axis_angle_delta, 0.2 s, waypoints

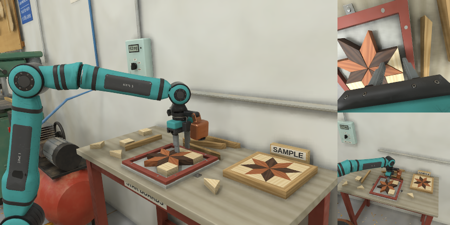R 725 -134 900, 0 0 -100, 91 42 0, 47. Camera 397 -1138 1291, 26 94 -22, 96 -29 -7

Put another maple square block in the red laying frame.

position: -0.2 0.3 0.4; rotation: -0.82 -0.47 -0.33 0.1
